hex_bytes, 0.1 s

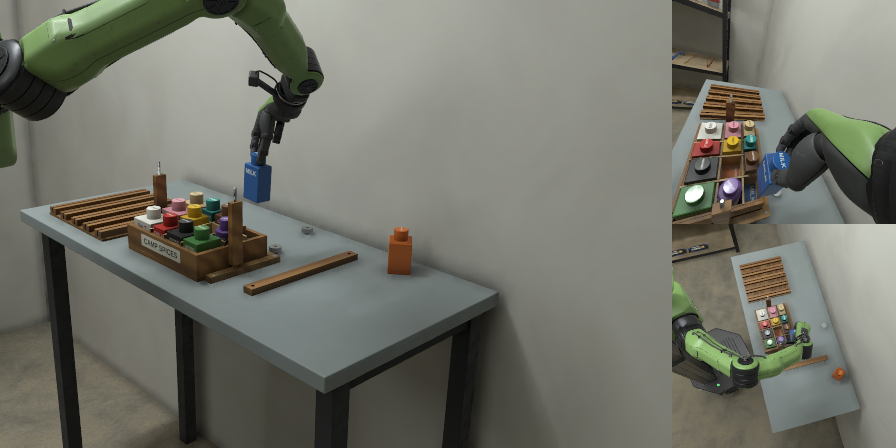R -142 328 1411, -25 97 -1, -22 -5 97, 23, tips 15 26 124, 24 64 125, 7 64 126, -10 43 56. Base. Camera 557, 1 32 95, 100 -4 0

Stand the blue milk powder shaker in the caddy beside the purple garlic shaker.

83E82085F82D7DA7DFEA980D8017FF8008008008027F87F3800800800800800800
